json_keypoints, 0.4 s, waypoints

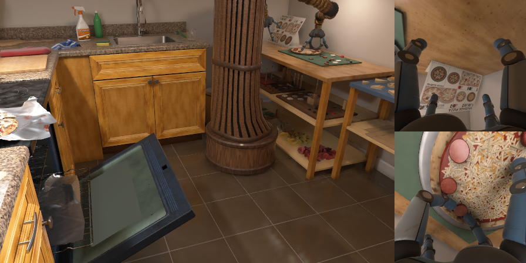R 822 -108 830, 0 0 -100, 35 94 0, 29, tips 0 -24 163, 137 0 165, 0 25 163, -139 0 164. L 687 302 946, 58 10 -81, -68 60 -42, 195, tips 0 110 179, 110 0 179, 0 -110 179, -110 0 179. Base. Camera -1848 -1466 1353, 61 66 -43, 74 -68 0
{"right": {"points": [822.8, -108.2, 949.7, 813.7, -131.5, 829.7, 831.2, -85.2, 829.6], "thumb": [0.0, -24.1, 162.9], "index": [136.9, 0.0, 164.6], "middle": [0.1, 24.9, 162.6], "ring": [-138.6, 0.1, 164.0]}, "left": {"points": [617.1, 290.0, 1043.2, 612.9, 366.7, 901.4, 760.4, 237.7, 990.8], "thumb": [0.0, 109.8, 178.8], "index": [109.7, 0.0, 178.9], "middle": [0.0, -109.7, 178.8], "ring": [-109.8, 0.0, 178.8]}, "base": [0.0, 0.0, 0.000]}

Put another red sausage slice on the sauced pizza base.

{"right": {"points": [822.4, -108.6, 947.8, 812.8, -134.2, 827.8, 832.2, -82.9, 827.9], "thumb": [0.0, -27.3, 163.0], "index": [136.6, 0.0, 164.8], "middle": [0.1, 28.1, 162.9], "ring": [-140.3, -0.4, 162.2]}, "left": {"points": [617.4, 290.2, 1042.9, 613.1, 366.9, 901.2, 760.6, 237.8, 990.4]}, "base": [0.0, 0.1, 0.000]}
